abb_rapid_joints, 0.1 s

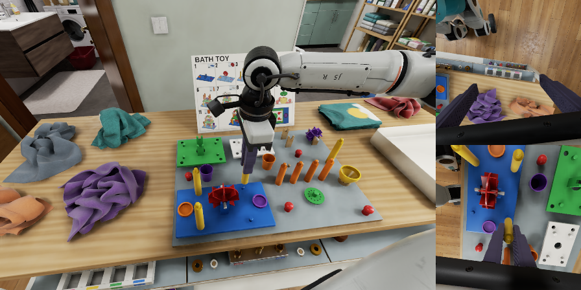R joints 98 55 -96 112 -86 88 -15, 424 -243 128, 1 -1 -100, 95 -30 1, 17. L joints 142 67 -103 110 -58 115 -131, 330 330 354, 0 0 -100, 0 100 0, 128. Torso joints 385. Base. Head -24 43. Camera 146 -33 519, 67 -30 -68, -41 -91 0
T_ROB_R: MoveAbsJ [97.9,54.7,-96.4,112.3,-86.3,88.5,-15.2], vmax, fine, tool0;
T_ROB_R: g_MoveTo 17.3;
T_ROB_L: MoveAbsJ [141.8,66.7,-102.9,110.3,-57.5,115.0,-131.4], vmax, fine, tool0;
T_ROB_L: g_MoveTo 128.0;
Set_torso [384.9];
Set_base [0.0,0.0,0.0];
Set_head [-24.1,43.0];

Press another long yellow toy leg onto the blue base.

T_ROB_R: MoveAbsJ [96.7,54.5,-96.8,112.8,-87.3,87.1,-14.5], vmax, fine, tool0;
T_ROB_R: g_MoveTo 0.4;
T_ROB_L: MoveAbsJ [141.8,66.8,-102.9,110.3,-57.5,115.0,-131.4], vmax, fine, tool0;
Set_head [-24.3,43.0];
